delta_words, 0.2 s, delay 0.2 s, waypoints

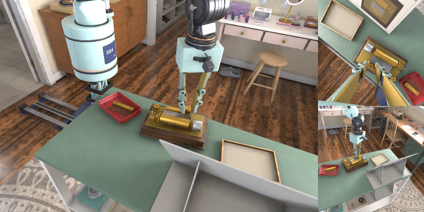R 129 475 564, 0 100 0, -99 0 -12, 30. Base. Camera 576, 3 65 76, 100 -4 0

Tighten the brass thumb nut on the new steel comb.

R down 1 ccw 17 close 13 B500500500
